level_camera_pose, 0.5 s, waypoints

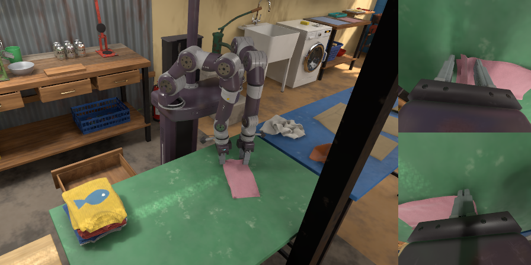R 167 889 1113, 12 99 1, -15 1 99, 2. L 281 894 1145, 1 100 -5, 19 -5 -98, 46. Base. Camera 1709, 3 55 84, 100 -6 0
R542722528512599501485501599002 L570724536501600495519495402046 B500500500

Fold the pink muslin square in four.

R542722528512599501485501599005 L570725536
